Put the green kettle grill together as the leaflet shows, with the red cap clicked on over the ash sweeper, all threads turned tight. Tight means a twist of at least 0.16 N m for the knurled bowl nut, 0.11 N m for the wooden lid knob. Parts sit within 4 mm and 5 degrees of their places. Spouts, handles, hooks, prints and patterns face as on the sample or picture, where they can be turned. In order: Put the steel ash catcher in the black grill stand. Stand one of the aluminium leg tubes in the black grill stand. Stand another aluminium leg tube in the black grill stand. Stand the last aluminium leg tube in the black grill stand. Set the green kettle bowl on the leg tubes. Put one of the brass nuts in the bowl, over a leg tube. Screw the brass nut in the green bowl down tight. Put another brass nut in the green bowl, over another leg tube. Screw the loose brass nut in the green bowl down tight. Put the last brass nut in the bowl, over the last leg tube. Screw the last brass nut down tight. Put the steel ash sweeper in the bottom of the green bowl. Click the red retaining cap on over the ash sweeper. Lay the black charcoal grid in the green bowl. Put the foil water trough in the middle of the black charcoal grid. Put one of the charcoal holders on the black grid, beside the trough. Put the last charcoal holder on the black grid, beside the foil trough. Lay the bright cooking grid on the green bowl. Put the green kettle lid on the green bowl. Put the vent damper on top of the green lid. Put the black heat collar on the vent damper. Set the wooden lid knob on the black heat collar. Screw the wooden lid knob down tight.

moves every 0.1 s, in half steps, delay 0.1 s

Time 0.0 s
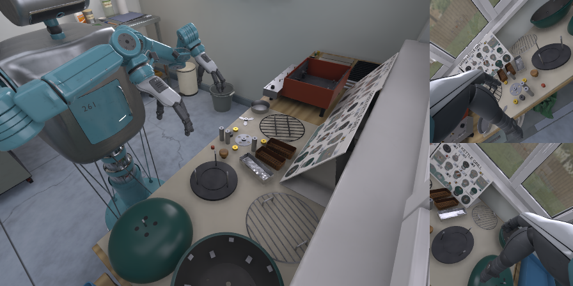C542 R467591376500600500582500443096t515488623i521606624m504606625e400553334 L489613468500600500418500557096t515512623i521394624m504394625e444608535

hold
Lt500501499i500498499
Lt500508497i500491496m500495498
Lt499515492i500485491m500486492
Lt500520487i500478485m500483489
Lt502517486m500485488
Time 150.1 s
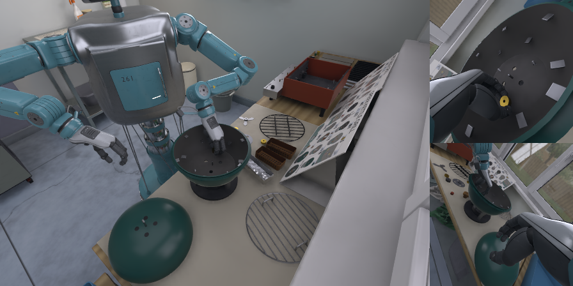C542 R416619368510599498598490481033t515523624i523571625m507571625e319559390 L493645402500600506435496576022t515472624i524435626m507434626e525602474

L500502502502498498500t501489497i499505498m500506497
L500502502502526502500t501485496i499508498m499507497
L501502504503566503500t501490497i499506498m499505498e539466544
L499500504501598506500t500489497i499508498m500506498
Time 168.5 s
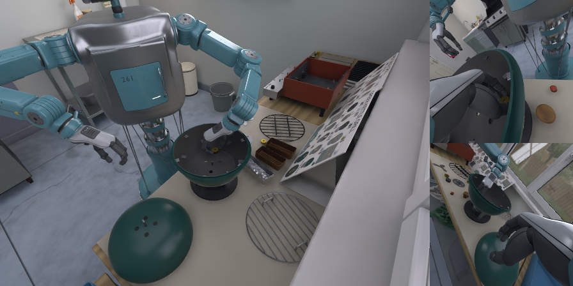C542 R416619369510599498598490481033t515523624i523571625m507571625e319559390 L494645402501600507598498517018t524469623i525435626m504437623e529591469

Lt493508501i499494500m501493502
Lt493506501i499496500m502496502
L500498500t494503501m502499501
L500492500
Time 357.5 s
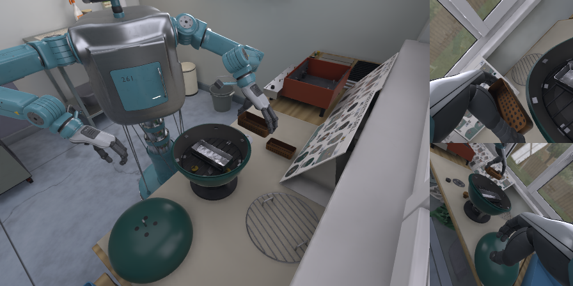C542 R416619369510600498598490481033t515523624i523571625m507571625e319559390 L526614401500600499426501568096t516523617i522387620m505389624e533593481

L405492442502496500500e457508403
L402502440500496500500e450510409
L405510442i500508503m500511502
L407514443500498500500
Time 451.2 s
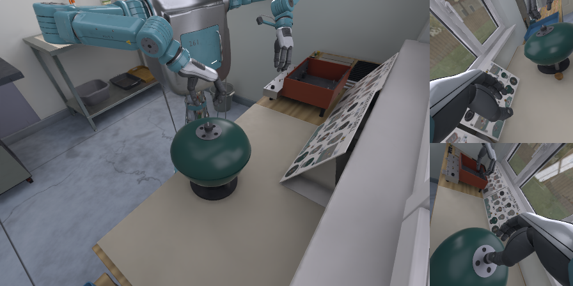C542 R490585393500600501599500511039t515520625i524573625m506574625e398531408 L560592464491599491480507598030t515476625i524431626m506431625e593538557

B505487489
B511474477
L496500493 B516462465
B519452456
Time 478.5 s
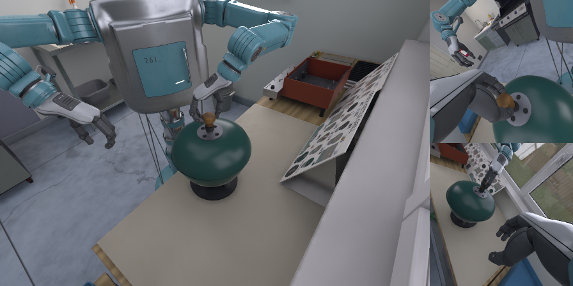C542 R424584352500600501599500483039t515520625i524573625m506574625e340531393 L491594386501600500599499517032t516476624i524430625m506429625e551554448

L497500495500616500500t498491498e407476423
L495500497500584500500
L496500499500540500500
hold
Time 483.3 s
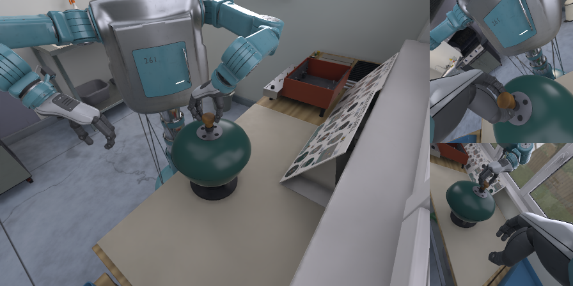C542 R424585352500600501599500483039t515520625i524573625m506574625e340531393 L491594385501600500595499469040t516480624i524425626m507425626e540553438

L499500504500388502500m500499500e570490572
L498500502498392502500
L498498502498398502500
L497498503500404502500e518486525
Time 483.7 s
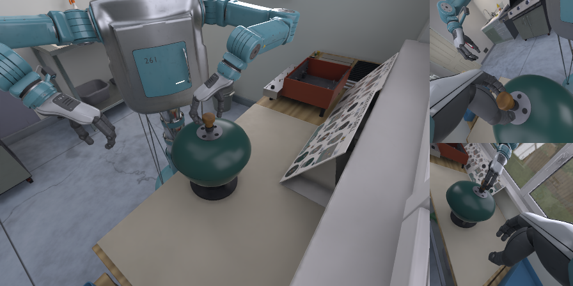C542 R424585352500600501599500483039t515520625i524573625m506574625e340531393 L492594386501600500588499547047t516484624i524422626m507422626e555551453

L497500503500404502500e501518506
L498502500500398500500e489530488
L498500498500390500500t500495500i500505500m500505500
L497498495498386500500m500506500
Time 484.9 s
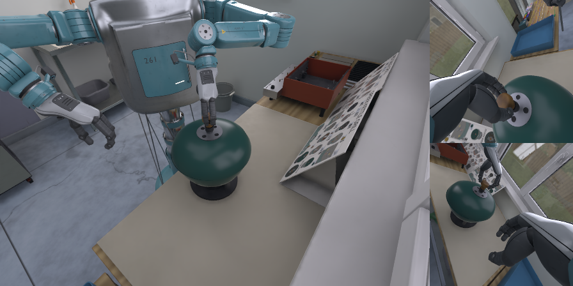C542 R424585352500600501599500483039t515520625i524573625m506574625e340531393 L491594386501600501499499600033t516477624i524429625m506428625e554553451

L504500501500604502500t500489497i499507498m500506498e529486537
L504502499500600502500t499488497i499508498m500508498
L503500497500598502500t499487497
L503500497500600500500t499485497i499510498m500509498
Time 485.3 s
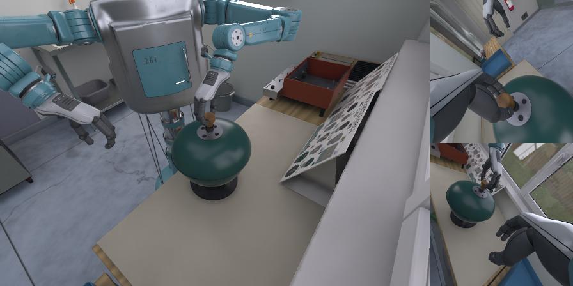C542 R424585352500600501599500483039t515520625i524573625m506574625e340531393 L491594386501600501559499581032t516476624i524430625m506429625e557552456

L503500495500604500500
L503500495500608500500
L503502495500612502500t499487497i499509498
L501502494500616502500t498489497i499508498m500507498e422486428
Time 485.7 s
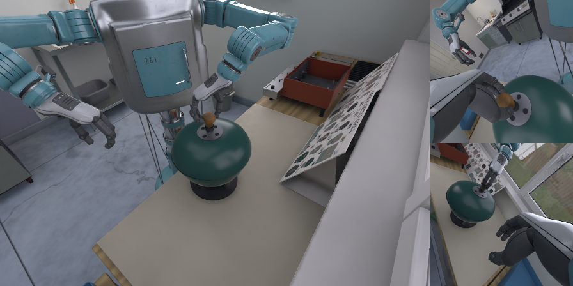C542 R424584352500600501599500483039t515520625i524573625m506574625e340531393 L491594386501600500598499520031t517476624i524430625m506429625e551555448

L499502494500616500500t498490498i499507499
L497500497500596500500t498491498m500506499
L497500497500552500500
L498500498500518500500t498492499i499506499m500505499
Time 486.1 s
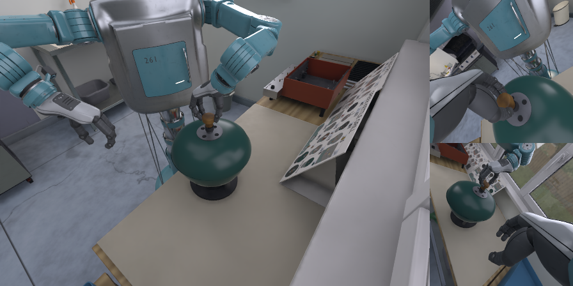C542 R424585352500600501599500483039t515520625i524573625m506574625e341531393 L491594386500600500584500446032t516476624i524430626m506429625e534552434

Lt498493499i499505499
Lt498495499i499503499m501503499
Lt498497499i499502499m501502499
hold
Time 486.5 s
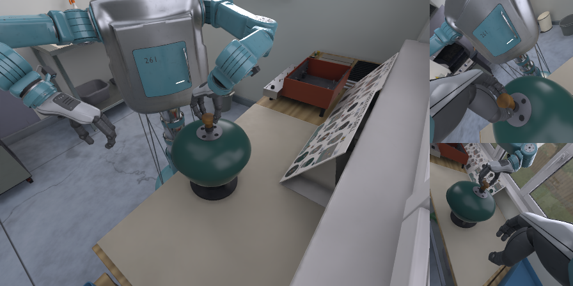C542 R424585352500600501599500483039t515520625i524573625m506574625e340531393 L491594386500600500580500439033t515477624i524430626m506429626e532552433

L500500498500502500500t499498500i500501500m500501500
L500500498500508500500t500499500m499500500
L500500498500508500500t500501500i500499500m499499500
L500502498500498500500t500501500i500499500m500499500
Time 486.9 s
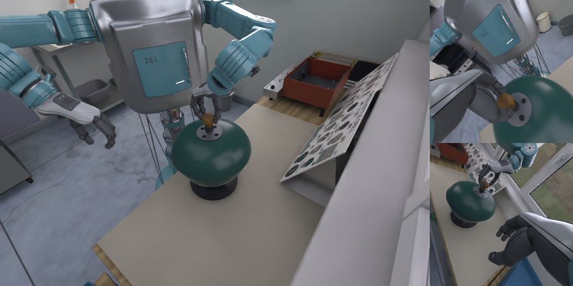C542 R424585352500600501599500483039t515520625i524573625m506574625e340531393 L491594386500600500578500437034t515478624i524429626m506428626e531552432

L502502500500470500500t500502500i500498500m500498500e528500516
L506502499500430500500t500503500i500498500m500497500
L508500500500400500500t500506500i500493500m500494500
L505500503500386500500t500504500i499493500e592506578
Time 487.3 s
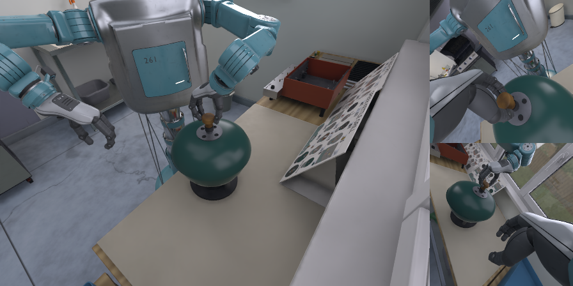C542 R424585352500600501599500483039t515520625i524573625m506574625e340531393 L491594385501600500590499456038t515480624i524427626m506426626e537552436

L501498504500386502500
L498498502498390502500i500499500
L498498502498396502500i500501500
L497500503498402502500
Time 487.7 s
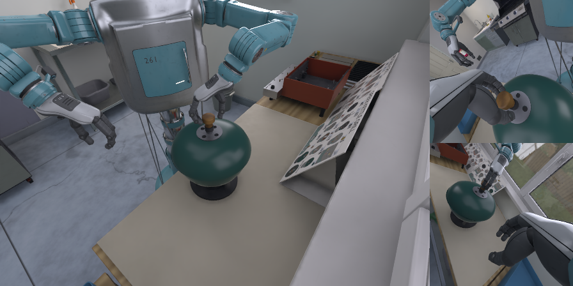C542 R424585352500600501599500483039t515520625i524573625m506574625e340531393 L492594386501600500590499543048t515484624i524421626m506422626e555551453

L497500503500406502500
L497500503500406502500i500501500e501510504
L498500500500400500500e486530485
L498500498500392500500t500495500i500506500m500506500
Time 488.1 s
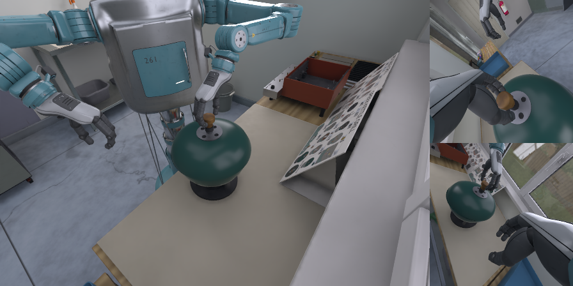C542 R424584352500600501599500483039t515520625i524573625m506574625e340531393 L491594386501600501543499590047t515484624i524422626m506422626e556552455

L497498497498388500500
L499498494498406500500t500495500i500506500m500506500
L499498496498442500500t500496500i500500499m500502500
L502500498t500496500m500500499
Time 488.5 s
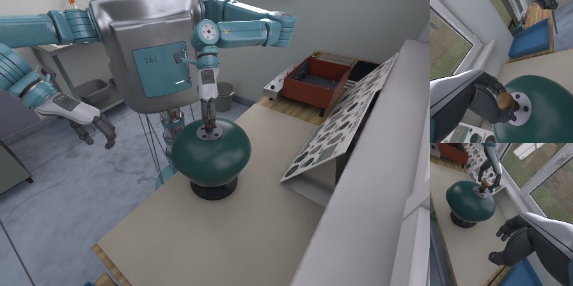C542 R424585352500600501599500483039t515520625i524573625m506574625e340531393 L491594386499600500474500597037t515479624i524428626m506427626e548554445

L502500500502502498500t500496499i500504499m500503499
L502502502502534498500t501490497i499508499m500507498
L501502504502576500500t501483496i499511499m500510498
L503502503500602502500t501482495i499510498m500509497e548492557
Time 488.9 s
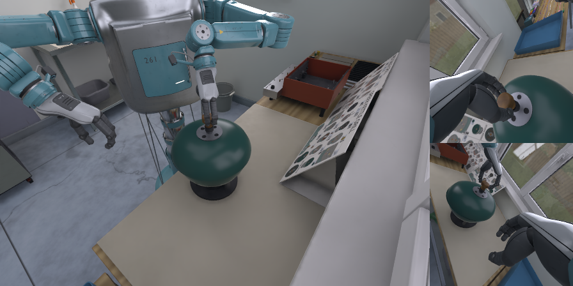C542 R424585352500600501599500483039t515520625i524573625m506574625e340531393 L491594386500600500479500598033t516477624i524429625m506429625e549554446

L503502503500606502500i499510498
L502502502500604500500t500484496e523488530
L502500500500600500500m500508498
L504500499500598500500
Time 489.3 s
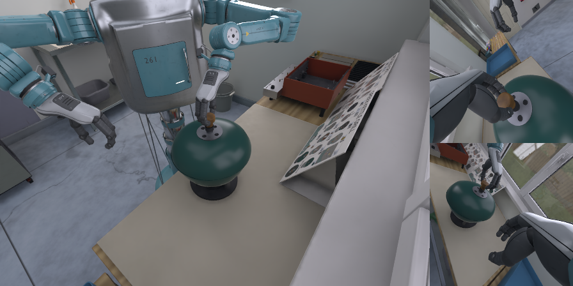C542 R424585352500600501599500483039t515520625i524573625m506574625e340531393 L491594386501600500557499582031t516476624i524429625m506430625e557552456

L503502497500600502500t500486497i499509498
L503502497500604502500t500487497m500507498
L503502495500608500500i499508499
L503502495500614500500t500488498
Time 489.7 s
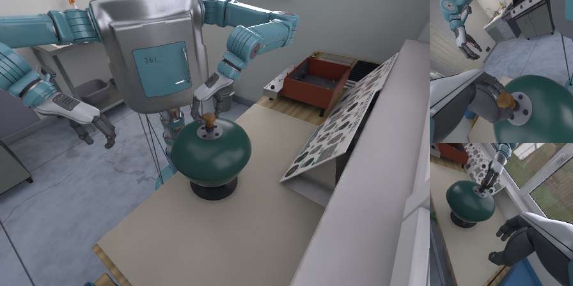C542 R424584352500600501599500483039t515520625i524573625m506574625e340531393 L491594386500600500594500533031t516476624i524429625m507430625e553554451

L501502496502616500500m499506498e414482421
L499502496502616498500t499490498i499508498
L498500498500592498500t499495499i499504499m500503499
L498500498500554500500t500501500i500501500m501500500
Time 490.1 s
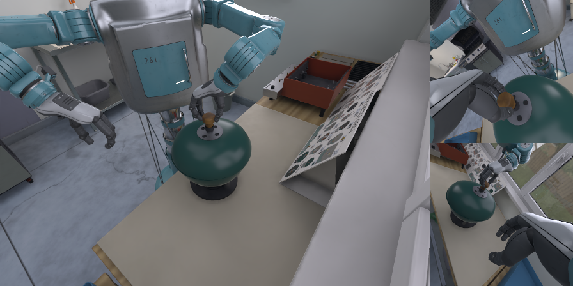C542 R424585352500600501599500483039t515520625i524573625m506574625e340531393 L491594385500600500584500446032t517476624i524429625m506429625e533552433

Li500499500m501499500
L500502500500496498500t500501500i500498500m500498500
L502502500500462498500t500502500i500498500m500498500e535502521
L504502499500420500500t500503500i500497500m500497500
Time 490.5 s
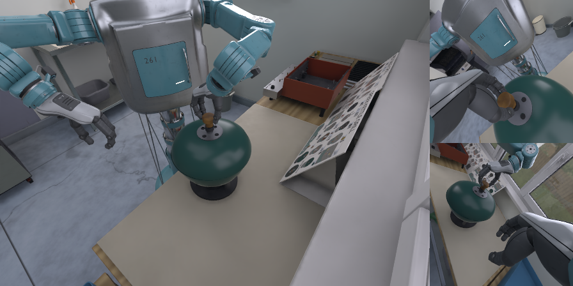C542 R424584352500600501599500483039t515520625i524573625m506574625e340531393 L491594385500600500577500436035t517477624i524427626m507428625e531552432

L506500501500394500500t499506500i500495500m500495500e591510567
L505500503500384500500
L501498504500386502500t499504500
L497498505498390502500i499500500e563486568
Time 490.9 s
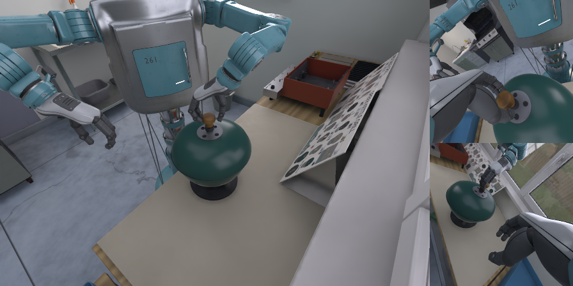C542 R424585352500600501599500483039t515520625i524573625m506574625e340531393 L492594385502600500600498497045t516482624i524422626m507423625e547553444

L497498503498396502500t499501500
L497500503498402502500i500501500
L497500503500406502500
L497500503500402502500e498518500
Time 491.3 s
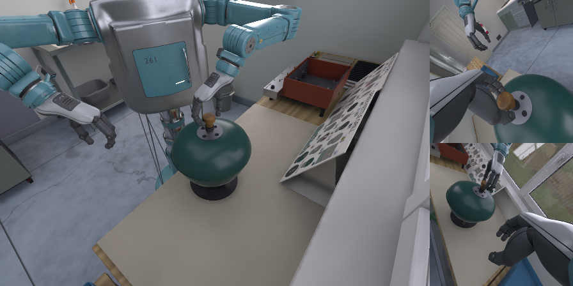C542 R424585352500600501599500483039t515520625i524573625m506574625e340531393 L492594386501600500569499573047t515484624i524422626m507422625e557548456

L498500500500396502500t500499500i500502500m500501500e486536485
L498500498498390502500t500495500i500506500m500505500
L497498495498388500500
L497498495498412498500t500495500i500506500m500505500
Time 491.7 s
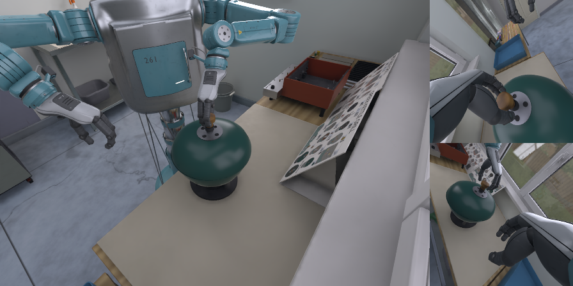C542 R424584352500600501599500483039t515520625i524573625m506574625e340531393 L491594386499600500501500600041t515482624i524426626m507425625e552553449

L499498496500450498500t500496500m500505500
L502500498502484500500t500496500
L502500500500506500500t500496499i500503499m500502499
L502502502500542500500t501488497i499506498m499504498
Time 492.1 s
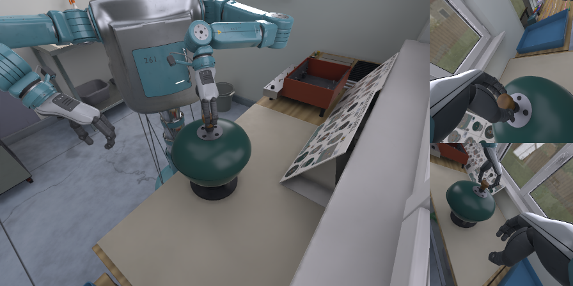C542 R424585352500600501599500483039t515520625i524573625m506574625e340531393 L491594386500600500470500595034t515479625i524430626m507429626e548553445

L503502503502584500500t501483496i499508498m499507497
L503500505502604500500e548492557
L505500503500606500500i499508498m500507498e537482545
L504500499498602500500t499486496
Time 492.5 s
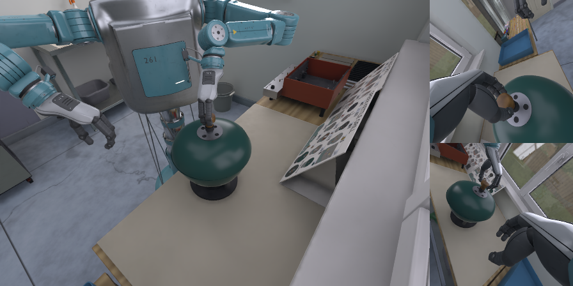C542 R424585352500600501599500483039t515520625i524573625m506574625e340531393 L491594386501600501527499596031t517476624i524430625m506429625e556552455

L506500499500600502500t499487497
L505500497500598502500t499488497
L505500495500600500500t498488497m500507498
L505500495500604500500i499508498m500506498
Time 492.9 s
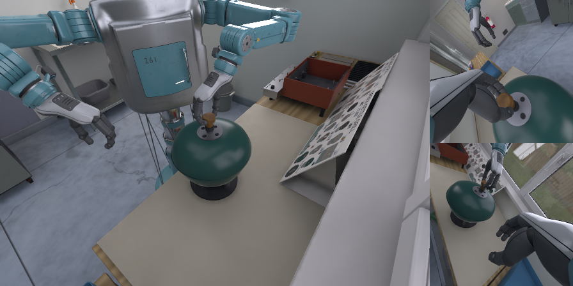C542 R424584352500600501599500483039t515520625i524573625m506574625e340531393 L491594386500600500584499555031t517476624i524430625m506429625e555554453

L505500495500610500500t498489497
L505500493500614502500
L501502494500618500500e412480421
L499500494500614500500t497488497m500507498
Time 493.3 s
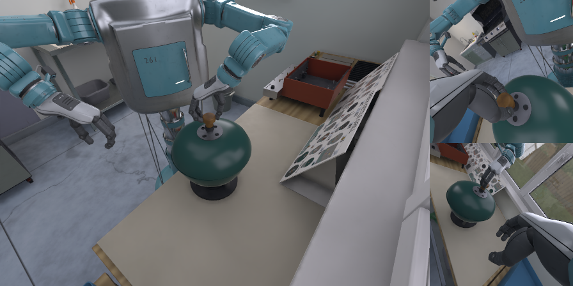C542 R424584352500600501599500483039t515520625i524573625m506574625e340531393 L492594386500600500598500479031t517476624i525430625m506429625e540554439

L499500494500580500500t497487497i498510498m500508498
L499500496500536500500t498486497
hold
Lt499487497
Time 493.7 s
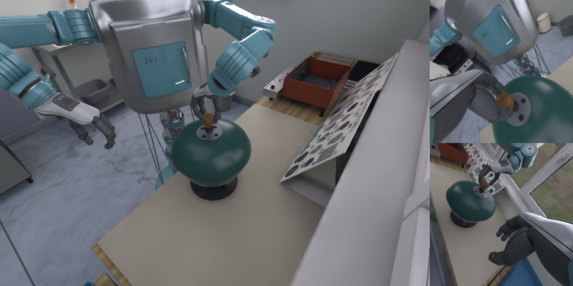C542 R424584352500600501599500483039t515520625i524573625m506574625e341531393 L491594386500600500578500438031t516476624i524430625m506429625e531552432

hold
L500500498500502500500t500493499i499505499m500505499
L500500498500508500500t500499500i500501500m500501500
L500500500500508500500t500501500i500499500m500499500
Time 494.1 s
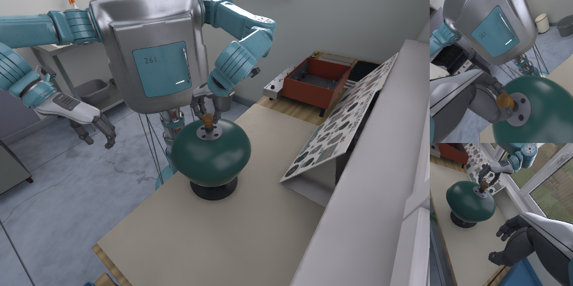C542 R424584352500600501599500483039t515520625i524573625m506574625e340531393 L491594386500600500578500437031t515476624i524430625m506429625e531552432

L500500500500500500500t500501500i500498500m500498500
L502500500500474500500t499502500i500498500m500498500e526498515
L504502499500434500500t499502500i500498500m500497500
L506500499500402500500t500506500i500494500m500495500
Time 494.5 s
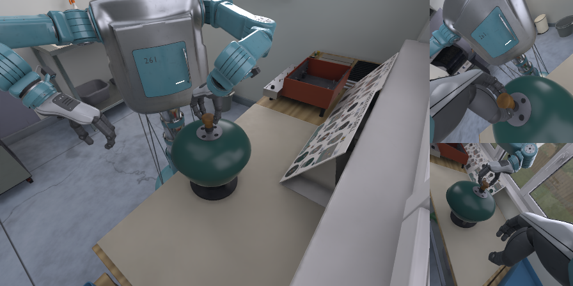C542 R424585352500600501599500483039t515520625i524573625m506574625e340531393 L491594385500600500580500440036t515478624i524428625m506427625e532552433

L504500501500386500500t500505500i499494500m500495500e591508576
L500500502500386500500i499495500
L499500504498390502500m500499500
L497498505498394502500t500501500i500501500m500501500
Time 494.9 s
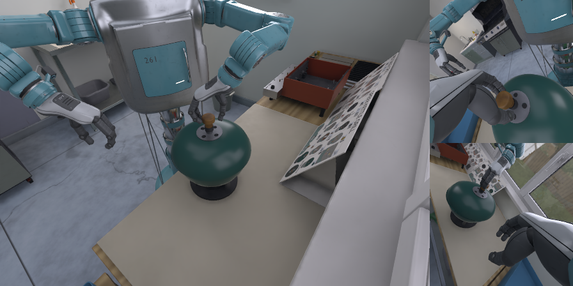C542 R424584352500600501599500483039t515520625i524573625m506574625e340531393 L492594385502600500599498511047t515483624i524421625m506421625e549553446

L498498502498400502500e537472545
L497500503498406502500
L497500503500406502500e504510507
L496500501500400502500e489534488
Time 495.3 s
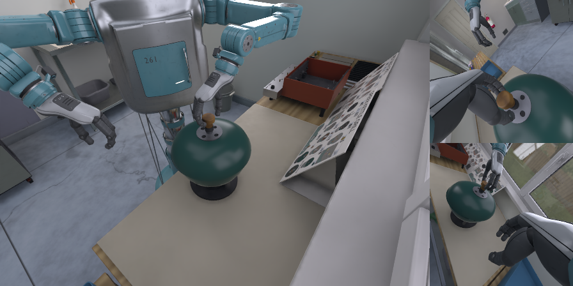C542 R424585352500600501599500483039t515520625i524573625m506574625e340531393 L492594386501600500567499574047t515484624i524422625m506422625e557548456

L498500498500394500500t500495500i500505500m500505500
L499498496500388500500
L499498494498402500500i499500500m500505500
L499500496498440500500t500496500i500498500m500505500
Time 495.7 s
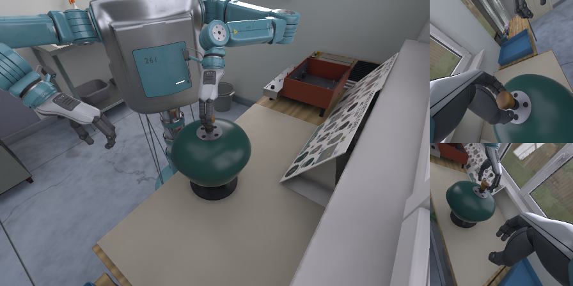C542 R424585352500600501599500483039t515520625i524573625m506574625e340531393 L491594386500600501499499600041t515481624i524425626m506425625e553553450

L502500498500476498500m500504500
L502500500500500500500t500501500i500501500m500501500
L500500500500530500500t500497499i500504499m500502499
L501502504502572500500t501491498i499506499m500504498
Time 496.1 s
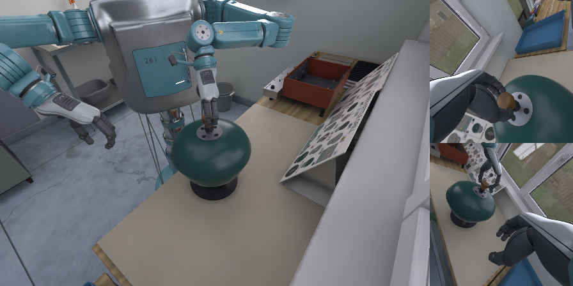C542 R424585352500600501599500483039t515520625i524573625m506574625e340531393 L491594386500600500473500596037t515478624i524423625m506429626e549553446

L501500506502600500500t501493499m500503499
L503500503500606500500t500493499i500504500m500505499e537488547
L502500500498602502500t499492499i500506500m500506499
L503500497500600502500t499490498i500507499m500507498
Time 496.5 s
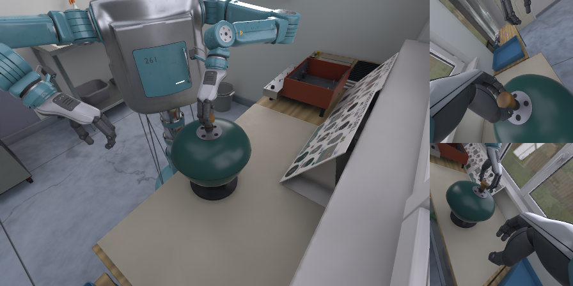C542 R424585352500600501599500483039t515520625i524573625m506574625e340531393 L491594386501600500542499591033t516475624i524426625m506429625e557552456

L504500499500598502500t500488497i499508498m500508497
L504500499500600500500t500486496m500509497
L502500498500606500500
L501500496500612500500t500485496i499510498m500511497e442504435
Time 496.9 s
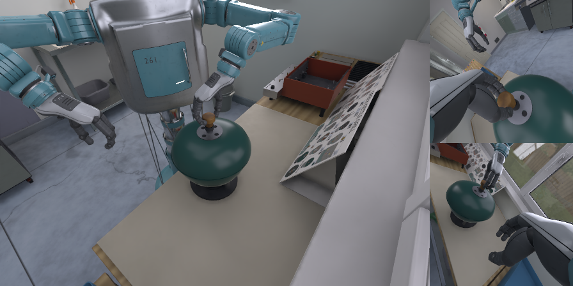C542 R424585352500600501599500483039t515520625i524573625m506574625e340531393 L492594386500600500587500549031t516475624i524427625m506429625e555554453

L501500496500616500500t500484496
L500500498498616500500e417482425
L498500500498616500500
L500500500500588498500
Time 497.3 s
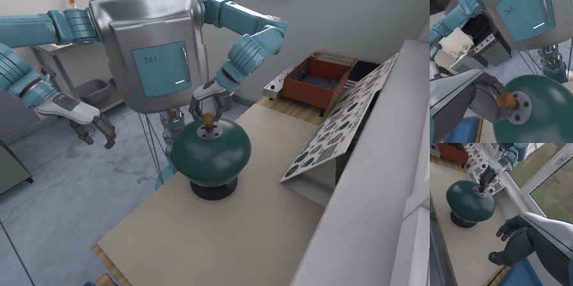C542 R424585352500600501599500483039t515520625i524573625m506574625e340531393 L491594385499600500595501470031t516474624i524427625m506430625e541554439

L500500500500542498500t500486497
Lt500489498i499507499m500508498
Lt499491498i499506499m500506498
hold
